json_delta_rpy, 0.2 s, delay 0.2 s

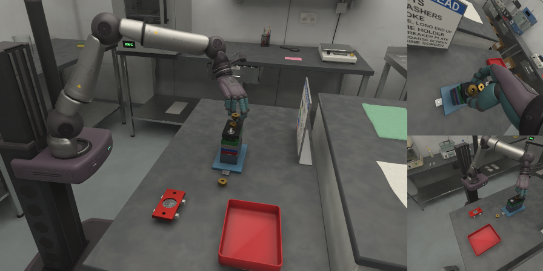R 640 92 151, 0 0 -100, 64 -77 0, 41, tips 14 19 125, 24 75 125, 7 76 126, -10 40 66, -21 39 59. Base. Camera 647 -813 573, -11 87 -49, 99 13 1

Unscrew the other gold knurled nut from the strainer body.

{"arm": {"position": {"x": 0.4, "y": 0.1, "z": 0.1}, "rotation": {"roll": 0.1, "pitch": -0.1, "yaw": -0.1}}}
